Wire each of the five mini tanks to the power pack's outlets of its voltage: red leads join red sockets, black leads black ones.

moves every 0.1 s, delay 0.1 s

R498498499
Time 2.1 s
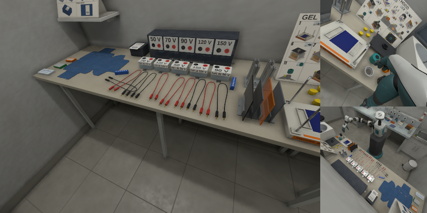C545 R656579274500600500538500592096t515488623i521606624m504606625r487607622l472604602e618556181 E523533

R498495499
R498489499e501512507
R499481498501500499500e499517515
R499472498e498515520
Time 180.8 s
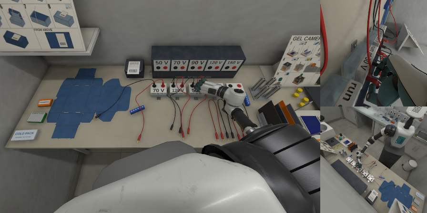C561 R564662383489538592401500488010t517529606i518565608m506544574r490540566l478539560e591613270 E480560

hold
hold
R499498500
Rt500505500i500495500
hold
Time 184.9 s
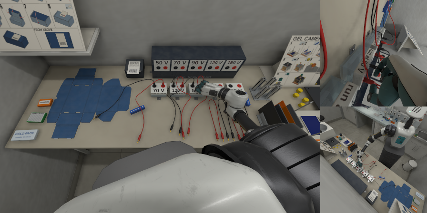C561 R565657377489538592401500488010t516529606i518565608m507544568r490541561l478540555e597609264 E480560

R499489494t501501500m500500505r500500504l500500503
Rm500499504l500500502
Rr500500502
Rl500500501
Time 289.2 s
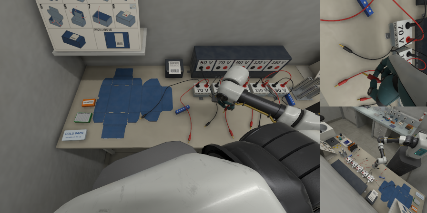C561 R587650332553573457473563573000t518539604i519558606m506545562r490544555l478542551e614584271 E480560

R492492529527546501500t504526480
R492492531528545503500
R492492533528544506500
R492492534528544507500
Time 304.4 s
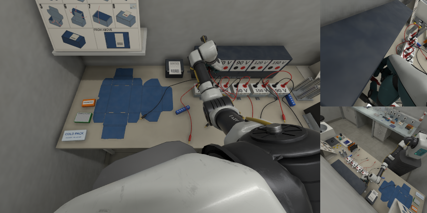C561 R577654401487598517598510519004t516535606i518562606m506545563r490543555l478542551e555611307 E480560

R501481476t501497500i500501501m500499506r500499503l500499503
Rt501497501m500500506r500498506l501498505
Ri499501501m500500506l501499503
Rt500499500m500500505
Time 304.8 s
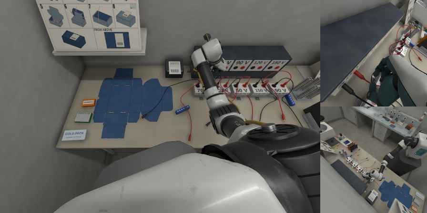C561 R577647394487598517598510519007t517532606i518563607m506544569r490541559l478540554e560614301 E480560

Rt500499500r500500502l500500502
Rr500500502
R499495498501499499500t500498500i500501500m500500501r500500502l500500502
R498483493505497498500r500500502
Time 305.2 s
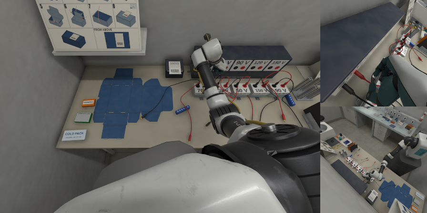C561 R577647394487598516598510519008t517531606i518564608m507544573r490541564l478539558e560614301 E480560

R496468488510495496500i500501500r500500502l501500502
R493451483514495494500
R490442482514498493500
R489443485512503494500
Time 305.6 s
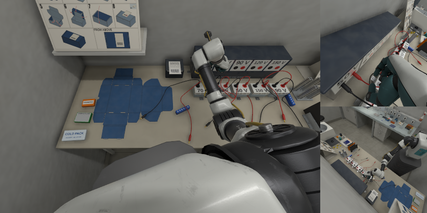C561 R576638391490596526597503525010t517529606i518565608m507544574r490541566l479539560e564617295 E480560

R490452490508507497500
R494471495505506499500
R497486499
hold
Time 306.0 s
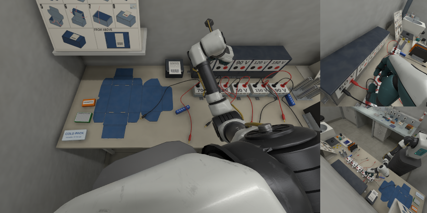C561 R573620387497592538598495519010t517529606i518565608m507544574r490541566l479539560e563617296 E480560

hold
hold
R500486507510499496500
R501472517520498492500
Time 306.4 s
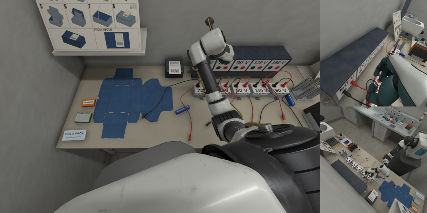C561 R573619388497592539598495519010t517529606i518565608m507544574r490541566l479539560e563617296 E480560

R500456527531496488500
R496447531536492486500
R487442529538488484500
R477440525538484482500
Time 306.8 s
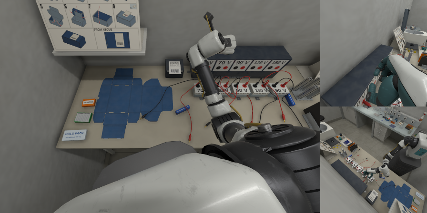C561 R574606398505575566595476519010t517529606i518565608m507544574r490541566l479539560e563618294 E480560

R464442518535479482500
R454448511531476481500
R444458503526473481500
R436468498523471481500
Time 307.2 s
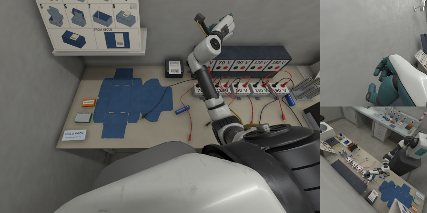C561 R562583406499538592581446523010t517529606i518565608m507544574r490541566l479539560e563620291 E480560

R431481493517469481500
R432492490512470481500
R439502487507473483500
R452506488503478486500
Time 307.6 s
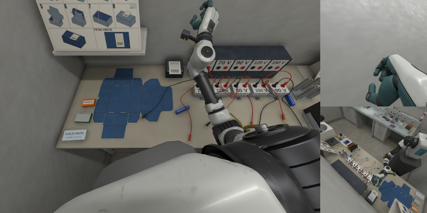C561 R534574405467519593550421534010t517529606i518565608m507544574r490541566l479539560e564622287 E480560

R471506491501486492500
R486501495
hold
hold
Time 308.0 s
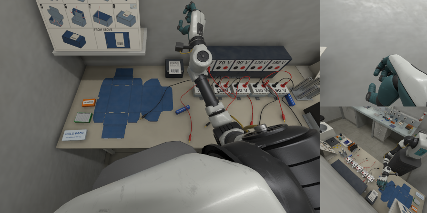C561 R524577402455521587537416540010t517529606i518565608m507544574r490541566l479539560e564622286 E480560

hold
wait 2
R499497499
hold
hold
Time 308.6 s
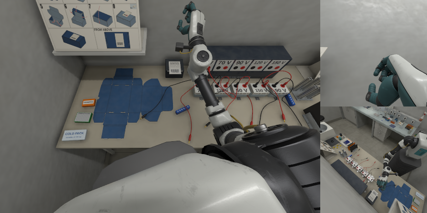C561 R524577402455521587537416540010t517529606i518565608m507544574r490541566l479539560e564622286 E480560

hold
R497498498500499499500
R491500496501497497500
R480504492501492494500
R469511487500486491500
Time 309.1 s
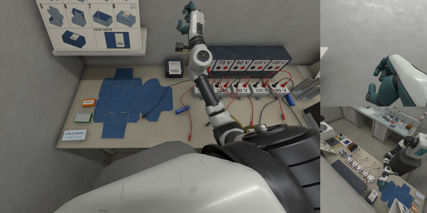C561 R523577402454522586535415540010t517529606i518565608m507544574r490541566l479539560e564622286 E480560

R461519483498482488500e507499496
R458528480495480485500e508499496
R461533480493481485500e509498497
R470532483492485487500
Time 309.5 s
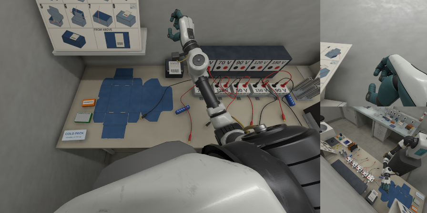C561 R507586395440533573510413548010t517529606i518565608m507544574r490541566l479539560e566622284 E480560

R480524487494490490500
R490513492496494494500
R496503496
hold
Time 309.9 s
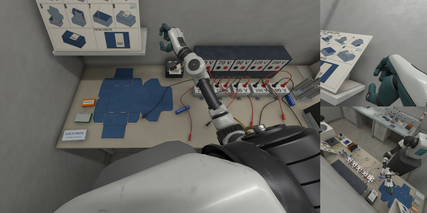C561 R501595391436544563495416554010t517529606i518565608m507544574r490541566l479539560e567622284 E480560

hold
hold
R492508492498496496500
R485520483496492492500
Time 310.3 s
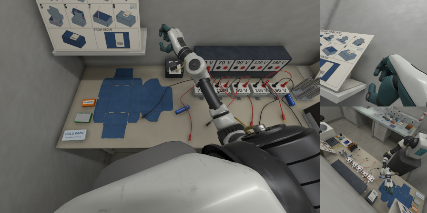C561 R500596390436546561493417555010t517529606i518565608m507544574r490541566l479539560e568622284 E480560

R478534474493489488500
R476543469490487487500
R475550466487486486500
R477554464485486486500
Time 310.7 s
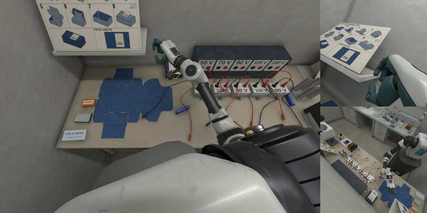C561 R492612379436563545471427562010t517529606i518565608m507544574r490541566l479539560e567624279 E480560

R480554464484487486500
R482555463483488486500
R484556463482489487500
R486556462481490487500
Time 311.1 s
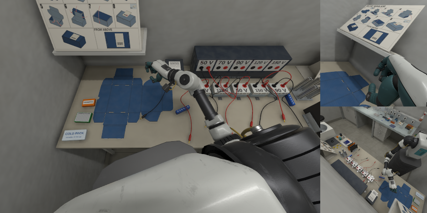C561 R486631367442578523452445568010t517529606i518565608m507544574r490541566l479539560e565626276 E480560

R489555462480491488500
R491555462479492488500
R493555462477493489500
R494554464477494489500
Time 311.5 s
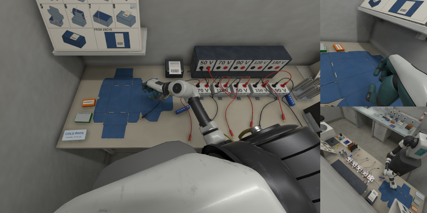C561 R482656350456589491436476573010t517529606i518565608m507544574r490541566l479539560e558629270 E480560

R496549470479496491500
R497540479483498493500
R499523489489499496500
R499509496
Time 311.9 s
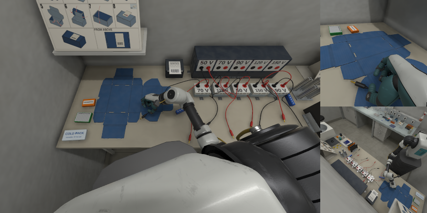C561 R482671340465589470432498574010t517529606i518565608m507544574r490541566l479539560e553630269 E480560

hold
hold
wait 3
R499500500
hold
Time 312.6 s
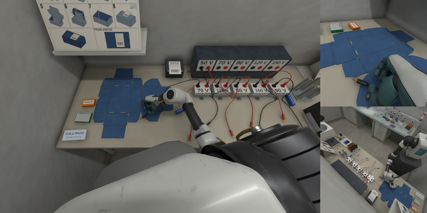C561 R482672340465588468432500573010t517529606i518565608m507544574r490541566l479539560e552630270 E480560

R500500500
hold
R500499500
hold
R496501495
R490506487500501500500
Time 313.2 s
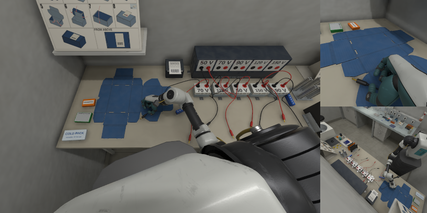C561 R482673340465588468432500573010t517529606i518565608m507544574r490541566l479539560e552630270 E480560

R486512482
R487515484
R492514490
R497512495
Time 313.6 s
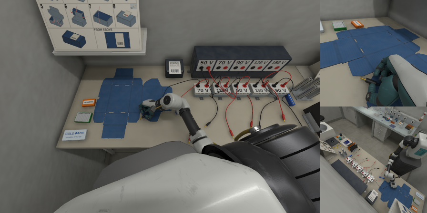C561 R478678335465588468433500574010t517529606i518565608m507544574r490541566l479539560e549631265 E480560

R499508498
R499503500500501500500
hold
hold
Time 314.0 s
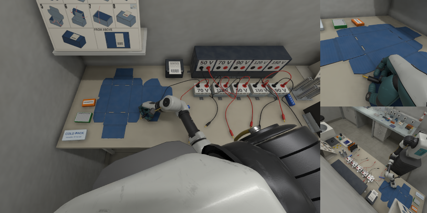C561 R477680334465588469433500574010t518529606i518565608m507544574r490541566l479539560e548631264 E480560

hold
Rt500505500i500495500
hold
hold
Ri501495500
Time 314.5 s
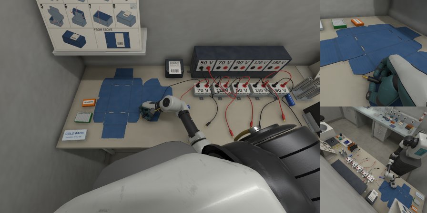C561 R477680334465588469433500575005t518532606i518561608m507544574r490541566l479539560e548631264 E480560

hold
Rt500498500i501495500
Rt500503498i501495497l500500499
Rt502516491i503485490m500500497r500500498l500500498
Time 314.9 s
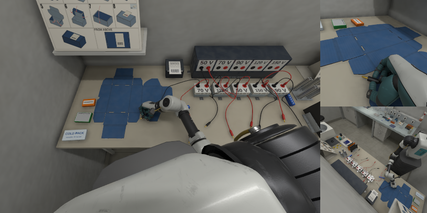C561 R477680334465588469433500575002t518533606i519557608m507544574r490541566l479539560e548631264 E480560

Rt503527483i505478482r500500497l500500497
Rt503523485i505480485m500500497
Rt503522486i505480485m500500497r500500497l501500497
Rt503524483i505478482m500500497r500500497
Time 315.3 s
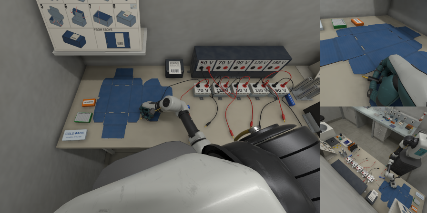C561 R477680334465588469433500575000t518536605i519556607m507544571r490540563l479539557e548631264 E480560

Rt504527480i506476479m500500497l501501498
Rm500500497r500500497l500500498
Rt504526480m500500497l500500498
R500497500501499499500m500500497r499501497l500500498
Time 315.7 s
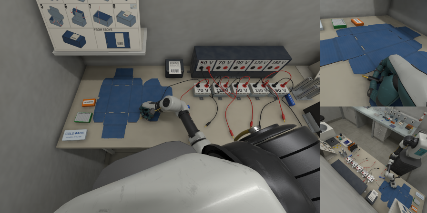C561 R477680334465588469433500575000t518537605i519556607m507544567r491540560l479540554e548631264 E480560

R505482501508498499500
R511464503516495499500t504524482i506476480m500501498l500501498
R519445503527489497500t503521485i505479483m500501497r500501498
R527436501534482493500t502517489i504482487r500501497l500501498
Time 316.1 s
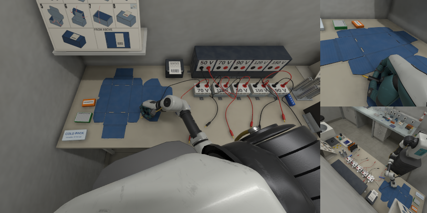C561 R479675335466591476432494573000t518537605i519556607m507544564r490541557l479540552e551631262 E480560

R531438499538477488500t501513491i503485490m500501498
R532447497539473483500t502517489i504483488r500501499l500501499
R532459497538471480500t503520486i505481485r500502500l500501500
R531466498536470477500t503522484i505478482m500500501
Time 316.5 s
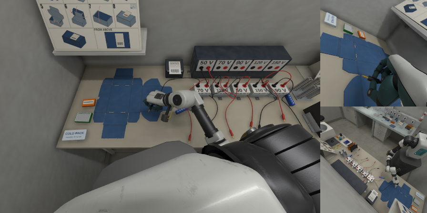C561 R491653337481597514413477544000t518536605i519556607m507546561r490542555l478541550e567628261 E480560

R530473500534469476500t504525482i506476480m500499501
R530478502532469474500
R530483504530468473500t503521486i505479484m500500499
R530486506529468471500t502517489i504483487m500501498r499501498l500501499
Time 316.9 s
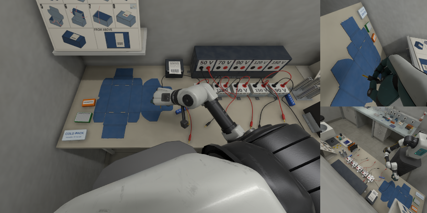C561 R503642338496585552400496499000t518537605i519556607m507545562r490544555l478542550e583620264 E480560

R529488508527467470500t501513492i503486490
R530490509526466469500t501511494i503488493r500500499
R530491511524466469500m500500501r500500501l500499501
R530493512522466468500
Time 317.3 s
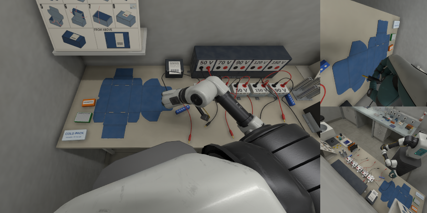C561 R515636342496562578416540464000t518536605i519556607m507546560r490544554l478543549e595610270 E480560

R530494514520465467500
R531495516518464466500
R533496518516464466500m500499501r500499500l501500500
R534496520515464466500
